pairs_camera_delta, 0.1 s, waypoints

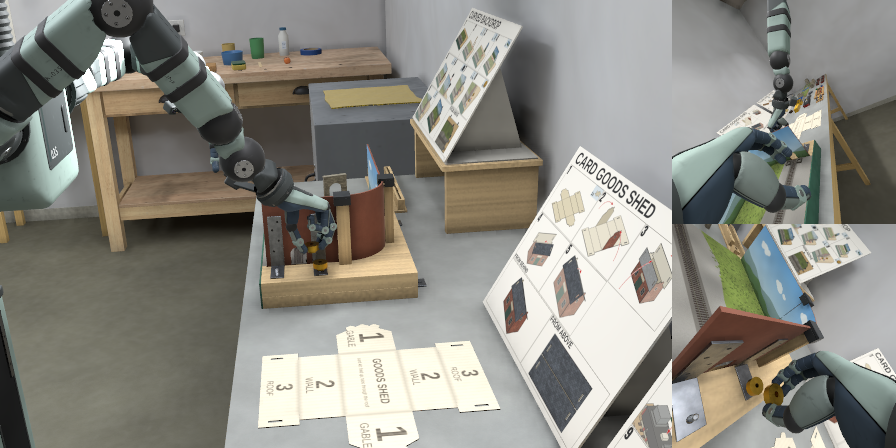R -38 34 1287, 15 93 33, 88 -28 39, 18, tips 12 21 104, 20 53 105, 5 51 105, -8 36 47. L -220 -115 1475, 1 99 -10, -56 9 82, 39, tips 13 -13 105, 20 -65 106, 5 -65 106, -8 -34 56. Base. Camera 590, -5 -94 -35

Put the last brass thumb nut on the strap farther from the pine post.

R: position x=-49 y=+8 z=+14 rotation rx=+0.4 ry=+7.9 rz=+3.0 grip=-14 thumb thumb_x=+2 thumb_y=+11 thumb_z=-3 index index_x=-1 index_y=-7 index_z=-2 middle middle_x=+1 middle_y=-3 middle_z=-1 ring ring_x=+0 ring_y=+0 ring_z=+0 | L: position x=+0 y=-1 z=+0 rotation rx=+0.2 ry=-0.1 rz=-0.2 grip=+1 thumb thumb_x=+0 thumb_y=+1 thumb_z=+0 index index_x=+1 index_y=+0 index_z=+0 middle middle_x=+0 middle_y=+0 middle_z=+0 ring ring_x=+0 ring_y=+0 ring_z=+0 | base forward=+0 left=+0 turn_left=+0.0
